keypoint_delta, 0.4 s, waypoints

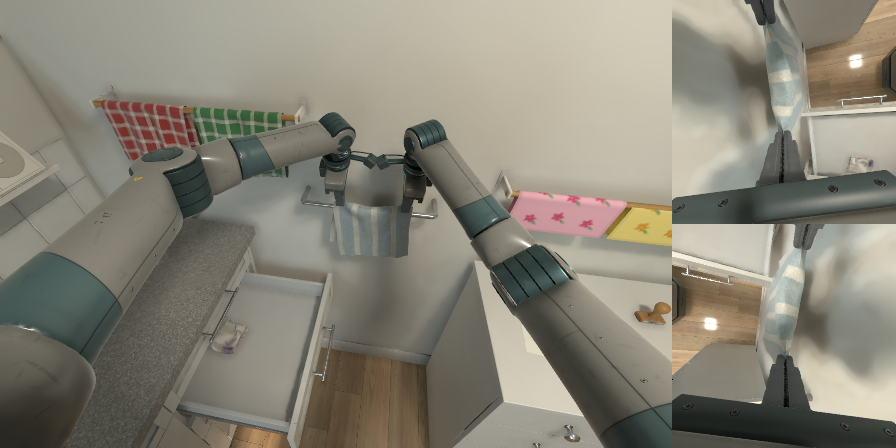R 199 541 664, 5 95 31, 16 -31 94, 3. L 12 541 696, 6 95 30, -15 31 -94, 2. Base. Head 10 42. Camera 1672, 0 67 74, 100 0 0

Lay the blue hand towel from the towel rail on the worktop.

R499478493502496512501497503 L500478494500496512498498503 E499500
